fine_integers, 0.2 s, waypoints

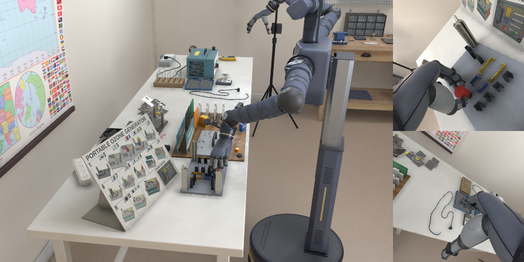R 362 -411 441, 0 0 -100, 100 0 0, 96, tips 15 -12 123, 21 106 124, 4 106 125, -13 107 122, -28 104 102. L 338 541 52, 0 0 -100, -13 -99 0, 19, tips 15 -28 124, 24 -62 125, 6 -62 125, -10 -40 63, -21 -39 57. Base. Camera -45 1949 909, 29 -86 -42, -95 -32 0
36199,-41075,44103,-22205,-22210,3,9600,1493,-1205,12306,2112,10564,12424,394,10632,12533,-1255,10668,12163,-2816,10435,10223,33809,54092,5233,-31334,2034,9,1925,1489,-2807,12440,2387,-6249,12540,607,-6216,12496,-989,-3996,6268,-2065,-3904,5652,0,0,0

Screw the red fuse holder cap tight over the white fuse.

36152,-41071,44121,-22209,-22213,-3,9600,1492,-1200,12307,2112,10562,12425,393,10631,12533,-1256,10666,12164,-2816,10434,10224,33816,54094,5223,-30718,6510,6,462,1591,-4098,12048,2320,-5539,12365,568,-5685,12249,-993,-4000,6023,-2065,-3904,5452,2,2,2
